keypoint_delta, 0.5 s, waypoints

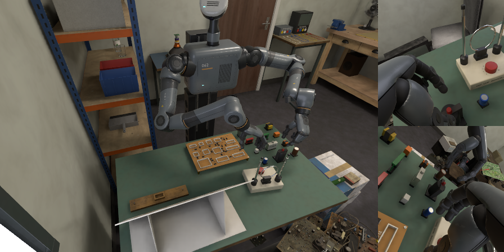R 278 662 664, 3 99 -10, 99 -1 16, 55, tips 18 11 124, 27 82 125, 6 82 125, -16 82 121. L 469 671 706, -42 91 -1, -20 -8 98, 22, tips 17 -20 124, 26 -72 125, 6 -44 75, -13 -40 67. Base. Camera 797, -1 63 77, 100 1 0

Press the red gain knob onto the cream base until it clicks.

R497498502494499501503500502t500500500i500500500m500500500r500500500 L500501500500499504502500495t500501500i500500500m500500500r500500500
